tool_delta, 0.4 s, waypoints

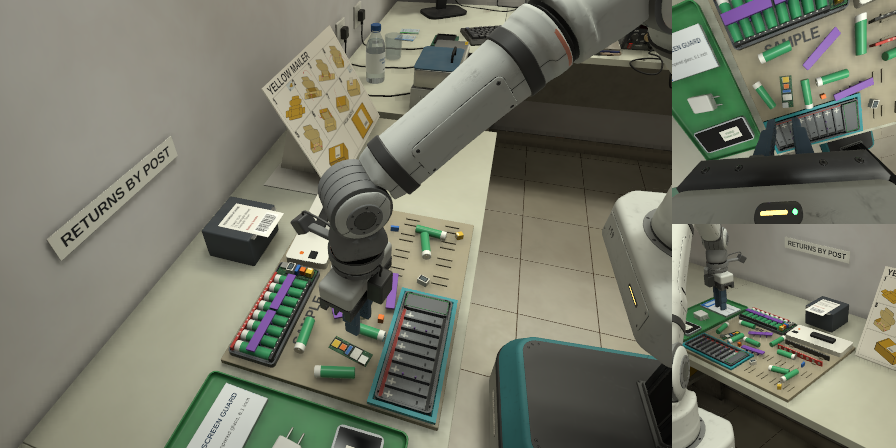R 8 525 383, 1 100 1, 54 -1 84, 22. Base. Camera 1408, -3 66 75, 100 5 0

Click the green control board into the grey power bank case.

R499500513500500500500
